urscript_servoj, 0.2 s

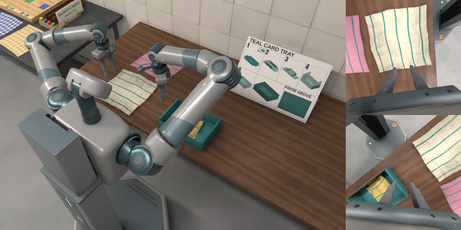R joints 124 17 -103 117 -61 74 135, 440 -5 136, 0 -1 -100, 67 74 0, 46. L joints 101 70 -82 128 104 -102 -28, 439 367 95, 0 0 -100, -100 -5 0, 46. Torso joints 508. Base. Camera -333 -737 1257, 48 42 -77, 62 -78 -4
servoj([2.1698, 0.2968, -1.8023, 2.0492, -1.0725, 1.2989, 2.3508]) # right
rq_move(163) # right
servoj([1.7562, 1.2276, -1.4363, 2.2354, 1.8122, -1.7724, -0.4838]) # left
rq_move(163) # left
set_torso([0.508])
set_base([0.000, 0.000, 0.0000])

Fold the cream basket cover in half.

servoj([2.1838, 0.1939, -1.8214, 1.9748, -1.0470, 1.2597, 2.5483]) # right
servoj([1.7318, 1.2344, -1.4447, 2.2492, 1.7863, -1.7507, -0.4834]) # left
set_base([0.000, 0.000, 0.0002])
